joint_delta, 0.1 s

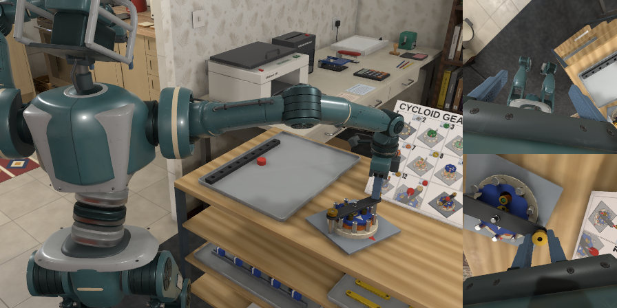R joints 52 122 -89 71 -60 68 -123, 76 -747 91, -1 0 -100, 92 -39 -1, 26. L joints 137 19 -96 93 -45 97 -106, 351 28 372, 0 0 -100, 0 -100 0, 110. Torso joints 357. Base. Camera -986 -373 780, 88 2 -47, 2 -100 -1

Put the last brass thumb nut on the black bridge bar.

R462499504503525481774475 B500500500
